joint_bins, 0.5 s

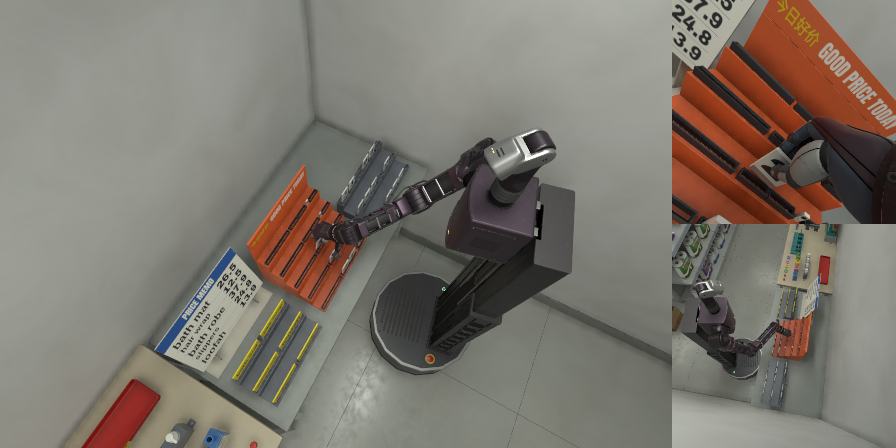R joints 25 1 -50 81 -19 -74 63, 520 31 191, 13 -3 -99, 97 -19 14, 1, tips 13 32 104, 19 46 105, 5 44 105, -9 36 47, -18 35 43. Torso joints 874. Base. Camera 278 558 1483, 14 -42 -90, -95 -30 -1

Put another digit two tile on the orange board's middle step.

134 132 131 123 156 134 103 0 128 128 128 128 128 128 128 128 128 128 128 128 128 128 128 128 128 128 128
